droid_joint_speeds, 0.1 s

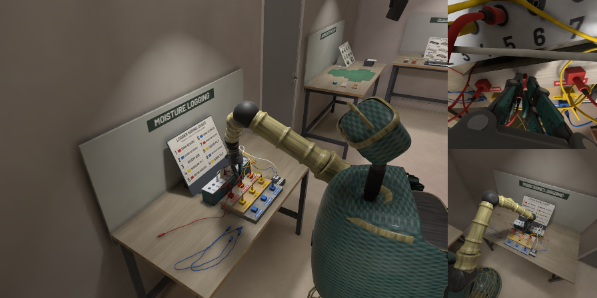R joints 120 3 -41 93 41 -67 165, 650 -524 122, -27 28 -92, -71 -70 0, 11. Torso joints 731. Base. Camera 228 808 1166, 31 -80 -52, -94 -33 -5

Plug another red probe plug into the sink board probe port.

[-0.05, 0.02, 0.02, -0.03, 0.02, 0.03, 0.00, 1.00, -0.001, 0.000, 0.000, 0.00]
